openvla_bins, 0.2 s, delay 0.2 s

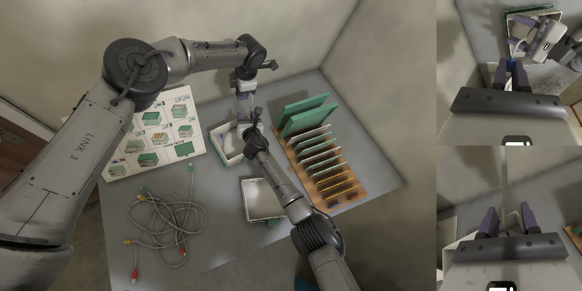R 112 -120 819, -11 -73 67, 99 -10 5, 43. L 83 -181 701, 0 41 91, 20 89 -40, 14. Base. Head 17 66. Camera 802, 0 -41 -91

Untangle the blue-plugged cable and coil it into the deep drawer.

127 148 100 128 127 126 230 128 128 128 128 128 128 0 128 128 128 128 128
